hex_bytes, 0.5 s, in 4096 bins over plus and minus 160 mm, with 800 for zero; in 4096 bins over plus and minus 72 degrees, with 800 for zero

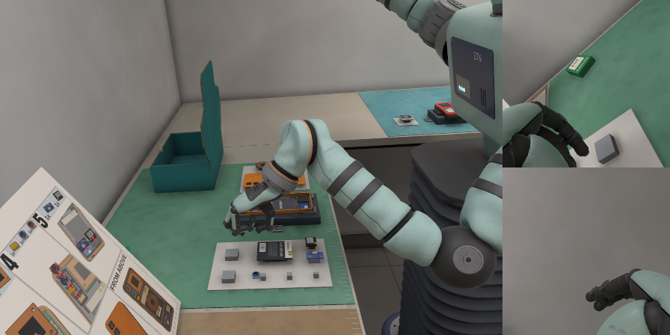R 82 31 890, -43 52 -74, -90 -17 40, 81, tips 13 -10 103, 18 89 104, 3 90 105. L -36 432 630, -4 100 3, 98 3 21, 10, tips 14 -23 91, 15 -55 91, 5 -36 62. Camera 480, -3 42 90, 100 8 0

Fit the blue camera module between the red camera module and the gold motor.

8008008008008008000008008008008008008008008008005247A59177DC7D8771DE7800800800800800800800800800
